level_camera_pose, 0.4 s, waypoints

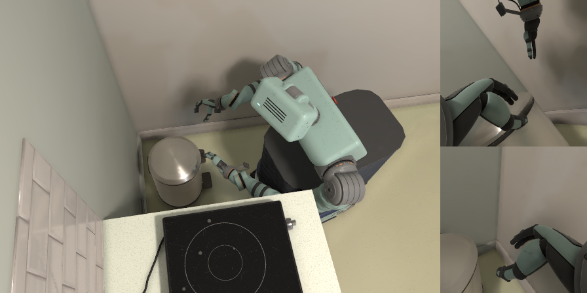R -60 1505 921, -44 82 -36, -63 0 77, 50, tips 13 8 104, 18 70 106, 4 71 105. L -11 1593 742, -45 73 51, 66 66 -37, 33, tips 13 -18 104, 18 -63 105, 4 -63 105. Camera 1976, 2 89 45, 100 -2 0
R485876480456582464437500577050t500500500i500500500m500500500 L497898435455573551566566463033t500500500i500500500m500500500

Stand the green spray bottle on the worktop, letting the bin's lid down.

R485877480456582464437500577050m500499500 L493903436452570552565569467032t500501500i500502500m500501500
